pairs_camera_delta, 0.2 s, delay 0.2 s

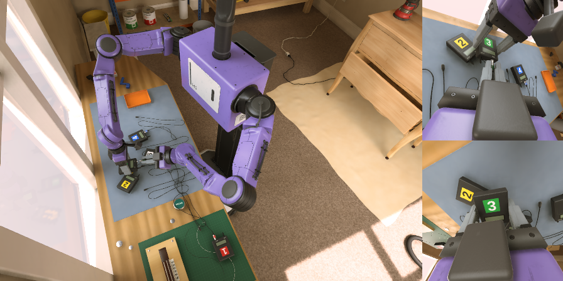R -379 114 1132, 6 65 75, -24 -72 65, 64. L -291 87 1112, -89 14 43, -5 -97 23, 9. Base. Camera 1860, 5 -56 -82

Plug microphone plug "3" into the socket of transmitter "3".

R: position x=+4 y=+3 z=-3 rotation rx=-3.0 ry=+0.6 rz=+6.8 grip=-10 | L: position x=-4 y=+12 z=+11 rotation rx=+5.5 ry=+3.0 rz=-3.6 grip=-8 | base forward=+0 left=+0 turn_left=+0.0
